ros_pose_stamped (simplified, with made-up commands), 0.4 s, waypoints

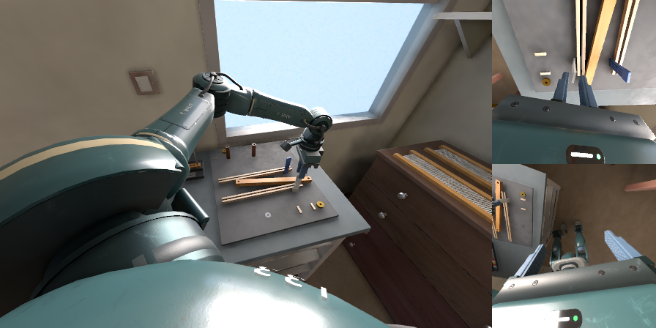R 390 -145 473, 0 0 -100, 0 -100 0, 110. L 528 238 118, 0 1 -100, 70 71 1, 20. Base. Head 47 42. Camera 86 61 549, 51 54 -67, 73 -68 0
right_pose: {position: {x: 0.3903, y: -0.1453, z: 0.4725}, orientation: {x: -1.000, y: 0.000, z: 0.000, w: 0.000}}
right_gripper: {position: 0.1100}
left_pose: {position: {x: 0.5284, y: 0.2377, z: 0.1185}, orientation: {x: -0.378, y: -0.926, z: -0.004, w: 0.001}}
left_gripper: {position: 0.0203}
base: {forward: 0.0000, left: 0.0000, turn_left: 0.000}
head: {pan: 0.821, tilt: 0.734}

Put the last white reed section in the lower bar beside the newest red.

right_pose: {position: {x: 0.3903, y: -0.1455, z: 0.4725}, orientation: {x: -1.000, y: 0.000, z: 0.000, w: 0.000}}
left_pose: {position: {x: 0.5279, y: 0.2373, z: 0.1011}, orientation: {x: -0.375, y: -0.927, z: -0.002, w: 0.004}}
base: {forward: 0.0000, left: -0.0001, turn_left: 0.000}
